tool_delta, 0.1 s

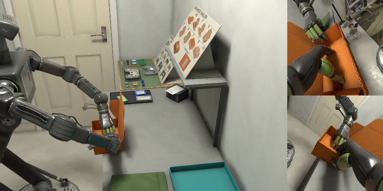R -202 1047 1191, -6 95 31, -17 -32 93, 9, tips 15 37 123, 20 62 125, 4 62 124, -13 63 121, -28 64 109. L -237 1077 1322, 2 100 -2, -34 3 94, 96, tips 16 13 123, 21 -101 126, 5 -101 123, -12 -105 122, -28 -103 103. Base. Camera 1850, -1 52 86, 100 1 0

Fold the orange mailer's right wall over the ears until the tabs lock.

R500497501491500501491t504523489i499481492m500491496r500495499l501496499 L502507518497501500500t499497501i500498499m499498502r500500500l500501500 B500500500
